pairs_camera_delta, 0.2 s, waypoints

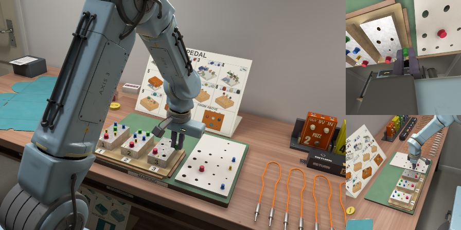R 8 86 869, -9 87 49, 91 27 -31, 10. Base. Camera 1441, 6 -88 -47

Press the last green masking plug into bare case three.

position x=-29 y=-14 z=+24 rotation rx=-0.5 ry=+0.3 rz=-0.8 grip=-9
